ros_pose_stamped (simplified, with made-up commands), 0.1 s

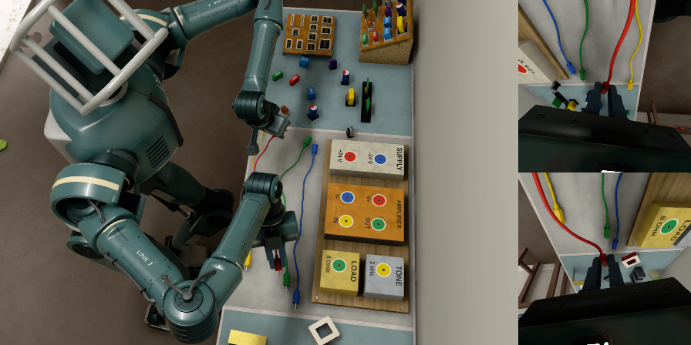R 403 -220 905, 15 -37 -92, 96 27 5, 14. L 361 150 885, 22 34 -91, -91 41 -6, 14. Base. Camera 482 -697 2070, -11 51 -85, 99 12 -5
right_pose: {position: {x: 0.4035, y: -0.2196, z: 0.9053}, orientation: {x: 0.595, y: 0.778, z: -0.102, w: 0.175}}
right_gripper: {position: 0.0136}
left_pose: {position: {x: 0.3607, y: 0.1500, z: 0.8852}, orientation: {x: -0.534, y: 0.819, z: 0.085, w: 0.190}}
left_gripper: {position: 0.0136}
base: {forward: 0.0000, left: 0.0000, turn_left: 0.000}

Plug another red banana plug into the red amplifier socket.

right_pose: {position: {x: 0.4162, y: -0.2132, z: 0.9261}, orientation: {x: 0.626, y: 0.769, z: -0.047, w: 0.122}}
right_gripper: {position: 0.0003}
left_pose: {position: {x: 0.3624, y: 0.1516, z: 0.8967}, orientation: {x: -0.565, y: 0.814, z: 0.038, w: 0.131}}
left_gripper: {position: 0.0003}
